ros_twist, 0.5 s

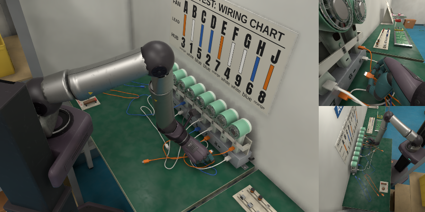R 286 -506 14, 44 -41 -80, -69 -72 0, 4, tips 18 33 107, 18 59 109, 7 45 62, -10 42 56, -22 42 51. Base. Camera -459 -472 901, 73 17 -66, 24 -97 1

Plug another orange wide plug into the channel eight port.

twist: {linear: {x: 0.041, y: -0.037, z: -0.001}, angular: {x: -0.02, y: 0.02, z: 0.03}}
gripper: {position: 0.000}
thumb: {thumb_x: 0.000, thumb_y: 0.000, thumb_z: 0.000}
index: {index_x: 0.000, index_y: 0.000, index_z: 0.000}
middle: {middle_x: 0.000, middle_y: 0.000, middle_z: 0.000}
ring: {ring_x: 0.000, ring_y: 0.000, ring_z: 0.000}
little: {little_x: 0.000, little_y: 0.000, little_z: 0.000}
cmd_vel: {linear: {x: 0.000, y: 0.000}, angular: {z: 0.000}}
